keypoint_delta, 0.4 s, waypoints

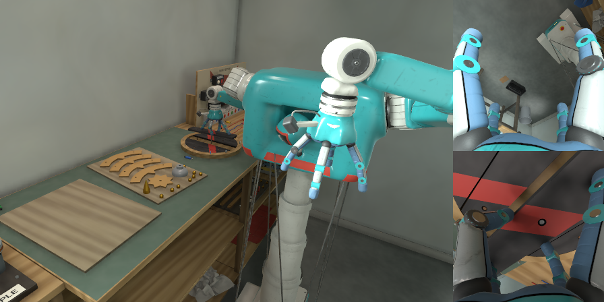R -25 563 1532, 5 100 -4, 49 1 87, 51, tips 0 -32 123, 87 0 116, 0 33 123, -87 0 116. L 200 261 506, 0 100 0, -89 0 46, 126, tips 0 73 123, 73 0 123, 0 -73 123, -73 0 123. Base. Camera 1504, 3 40 92, 100 -7 0

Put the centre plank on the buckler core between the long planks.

R501514500506500513492499487t500514495i495500503m500480493r501500502 L500500500 B500500500
